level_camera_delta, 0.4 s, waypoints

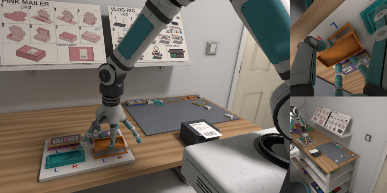R -112 391 602, -6 100 6, -34 -7 94, 54, tips 0 -34 147, 102 -33 138, 21 29 146, -21 29 146, -102 -33 138. Base. Camera 453, 1 34 94, 100 -4 0

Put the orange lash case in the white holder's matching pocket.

R498505499499499500484t500503500i500500500m500498500r500498499l499500500 B500500500
